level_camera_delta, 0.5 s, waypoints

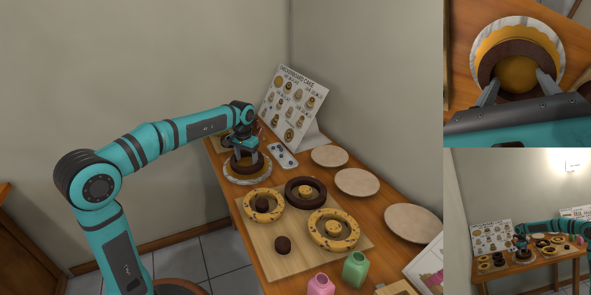R 3 656 838, 0 100 0, -75 0 66, 77. Base. Camera 702, -9 56 82, 99 16 0

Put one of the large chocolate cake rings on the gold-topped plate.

R500504500500500500490 B500500500
